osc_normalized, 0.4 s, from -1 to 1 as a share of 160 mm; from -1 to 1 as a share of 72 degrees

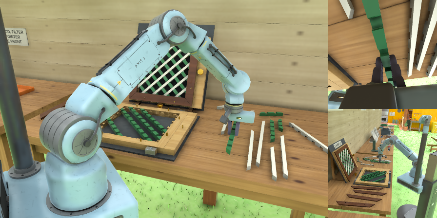R 650 64 64, 1 0 -100, 65 -76 1, 15. Base. Camera -24 -606 524, 45 81 -37, 87 -49 0

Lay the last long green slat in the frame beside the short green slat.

[-0.467, 0.478, 0.048, 0.002, -0.001, 0.150, 0.99, 0.000, 0.000, 0.000]
